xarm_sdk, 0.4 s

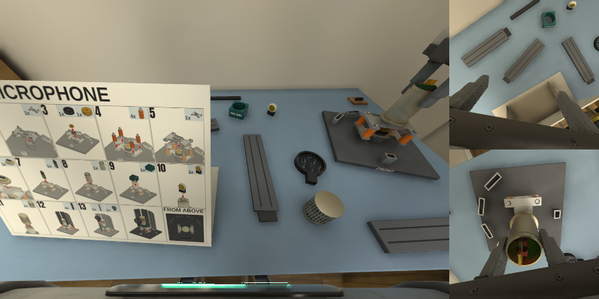R 452 -471 168, 0 0 -100, -100 9 0, 48. L 464 197 361, 18 -18 -97, -71 -70 0, 110. Base. Head 0 50. Camera 117 0 362, 64 0 -77, 0 -100 0
right.set_servo_cartesian([451.6, -470.6, 167.9, -179.9, 0.0, -95.3])
right.set_gripper_position(374)
left.set_servo_cartesian([463.8, 196.7, 360.9, -179.7, -15.0, -45.3])
left.set_gripper_position(850)
base.move(0.0, 0.0, 0.0)
head.move(0.0, 49.9)

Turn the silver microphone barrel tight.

right.set_servo_cartesian([451.6, -469.6, 167.9, -179.9, 0.0, -95.3])
right.set_gripper_position(451)
left.set_servo_cartesian([464.0, 196.8, 360.8, -179.8, -15.0, -45.3])
